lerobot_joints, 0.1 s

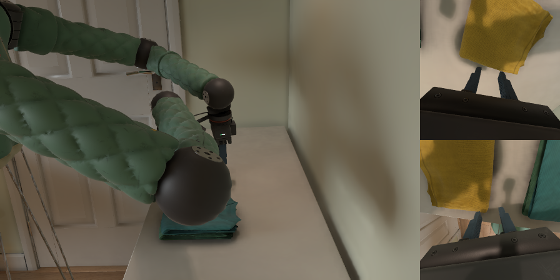R joints 64 24 -92 119 60 -83 90, 531 104 832, 3 15 -99, 10 -98 -15, 38. L joints 69 43 -89 112 65 -91 -111, 681 159 844, 3 15 -99, 3 99 15, 38. Torso joints 725. Base. Camera 493 -974 1314, 13 93 -34, 99 -15 -5
{"right_j1.pos": 64.0, "right_j2.pos": 24.1, "right_j3.pos": -91.6, "right_j4.pos": 119.3, "right_j5.pos": 60.1, "right_j6.pos": -82.6, "right_j7.pos": 89.7, "right_grip.pos": 35, "left_j1.pos": 68.9, "left_j2.pos": 42.6, "left_j3.pos": -88.9, "left_j4.pos": 112.1, "left_j5.pos": 65.4, "left_j6.pos": -91.3, "left_j7.pos": -111.1, "left_grip.pos": 35, "t1.pos": 724.7, "forward.pos": 0.0, "left.pos": 0.0, "turn_left.pos": 0.0}

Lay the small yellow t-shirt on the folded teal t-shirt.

{"right_j1.pos": 62.0, "right_j2.pos": 23.9, "right_j3.pos": -90.0, "right_j4.pos": 119.0, "right_j5.pos": 58.7, "right_j6.pos": -83.1, "right_j7.pos": 97.6, "right_grip.pos": 35, "left_j1.pos": 69.3, "left_j2.pos": 40.6, "left_j3.pos": -90.4, "left_j4.pos": 112.0, "left_j5.pos": 64.8, "left_j6.pos": -91.6, "left_j7.pos": -117.5, "left_grip.pos": 35, "t1.pos": 725.0, "forward.pos": 0.0, "left.pos": 0.0, "turn_left.pos": 0.0}
